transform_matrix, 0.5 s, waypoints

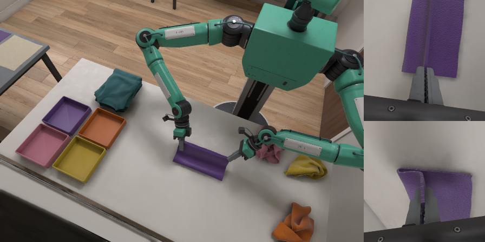R 569 -270 43, 50 27 -82, -85 0 -52, 3. L 533 -33 74, 48 -47 -75, -85 -1 -53, 2. Base. Camera 977 -132 1049, -47 -17 -86, -41 91 4
right matrix: 0.141 -0.853 0.503 0.569 -0.964 -0.001 0.267 -0.270 -0.227 -0.522 -0.822 0.043; gripper: 0.003
left matrix: -0.238 -0.847 0.476 0.533 -0.885 -0.013 -0.466 -0.033 0.401 -0.532 -0.746 0.074; gripper: 0.002
base: 0.000 0.000 0.000

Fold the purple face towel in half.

right matrix: 0.165 -0.793 0.587 0.552 -0.963 -0.003 0.268 -0.271 -0.211 -0.610 -0.764 0.025; gripper: 0.004
left matrix: -0.258 -0.790 0.556 0.512 -0.901 -0.011 -0.434 -0.034 0.349 -0.613 -0.709 0.054; gripper: 0.003
base: 0.000 0.001 0.000
